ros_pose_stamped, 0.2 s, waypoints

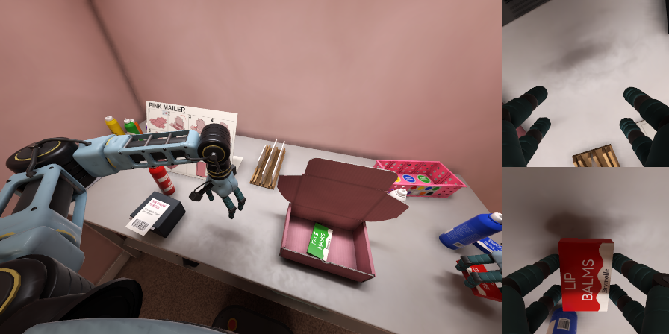R 398 -506 71, 0 -1 -100, -5 100 -1, 46, tips 19 -30 131, 19 32 131, -19 31 131, -19 -31 131. L 382 183 135, 0 1 -100, 42 91 1, 75, tips 19 46 131, 19 -46 131, -19 -46 131, -19 46 131. Base. Head 17 45. Camera 130 23 572, 68 21 -71, 29 -96 0
right_pose: {position: {x: 0.3983, y: -0.5063, z: 0.0708}, orientation: {x: -0.027, y: 1.000, z: -0.003, w: 0.002}}
right_gripper: {position: 0.0459}
right_thumb: {thumb_x: 0.0186, thumb_y: -0.0304, thumb_z: 0.1307}
right_index: {index_x: 0.0186, index_y: 0.0317, index_z: 0.1312}
right_middle: {middle_x: -0.0186, middle_y: 0.0309, middle_z: 0.1309}
right_ring: {ring_x: -0.0186, ring_y: -0.0314, ring_z: 0.1312}
left_pose: {position: {x: 0.3821, y: 0.1825, z: 0.1346}, orientation: {x: -0.214, y: -0.977, z: -0.004, w: 0.001}}
left_gripper: {position: 0.0752}
left_thumb: {thumb_x: 0.0186, thumb_y: 0.0457, thumb_z: 0.1309}
left_index: {index_x: 0.0186, index_y: -0.0457, index_z: 0.1313}
left_middle: {middle_x: -0.0186, middle_y: -0.0459, middle_z: 0.1312}
left_ring: {ring_x: -0.0186, ring_y: 0.0459, ring_z: 0.1313}
base: {forward: 0.0000, left: 0.0000, turn_left: 0.000}
head: {pan: 0.298, tilt: 0.782}

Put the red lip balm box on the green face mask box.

right_pose: {position: {x: 0.3992, y: -0.4268, z: 0.0879}, orientation: {x: -0.005, y: 1.000, z: -0.001, w: 0.001}}
right_gripper: {position: 0.0313}
right_thumb: {thumb_x: 0.0186, thumb_y: -0.0265, thumb_z: 0.1301}
right_index: {index_x: 0.0186, index_y: 0.0251, index_z: 0.1303}
right_middle: {middle_x: -0.0186, middle_y: 0.0244, middle_z: 0.1299}
right_ring: {ring_x: -0.0186, ring_y: -0.0252, ring_z: 0.1303}
left_pose: {position: {x: 0.3823, y: 0.1823, z: 0.1346}, orientation: {x: -0.214, y: -0.977, z: -0.004, w: 0.001}}
left_gripper: {position: 0.0755}
left_thumb: {thumb_x: 0.0186, thumb_y: 0.0456, thumb_z: 0.1310}
left_index: {index_x: 0.0186, index_y: -0.0460, index_z: 0.1313}
left_middle: {middle_x: -0.0186, middle_y: -0.0470, middle_z: 0.1312}
left_ring: {ring_x: -0.0186, ring_y: 0.0471, ring_z: 0.1312}
base: {forward: -0.0001, left: -0.0001, turn_left: 0.000}
head: {pan: 0.296, tilt: 0.782}
